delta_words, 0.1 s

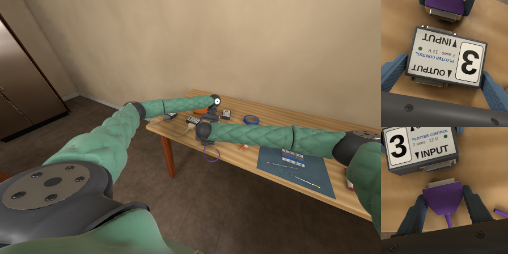R 102 593 558, 17 87 47, 94 0 -34, 54. L 121 592 663, -17 86 -47, -94 0 35, 110. Camera 610, 0 64 77, 100 0 0

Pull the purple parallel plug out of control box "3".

R up 2 tipaway 0 close 10 L right 1 up 2 away 1
